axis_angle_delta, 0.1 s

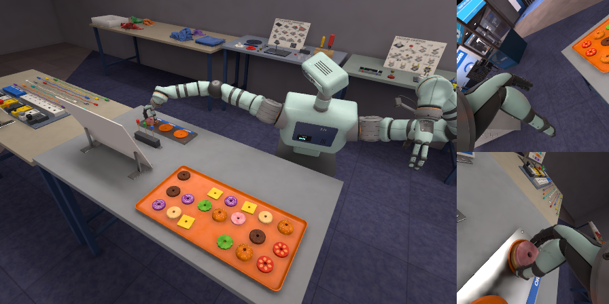R 130 -889 41, 0 0 -100, -26 -97 1, 57, tips 13 5 105, 17 74 105, 3 74 105. L 483 241 331, 0 0 -100, -100 0 0, 81, tips 13 10 103, 18 -89 104, 3 -90 105. Base. Camera 1221 -133 782, -77 -20 -61, -28 96 4

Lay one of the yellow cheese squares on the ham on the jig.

right position: 0.0 0.0 0.0; gripper: 6.3; thumb: 0.0 -0.3 0.0; index: 0.0 0.3 0.0; middle: 0.0 0.4 0.0
left position: 0.0 0.0 0.0
base: 0.0 0.0 0.0
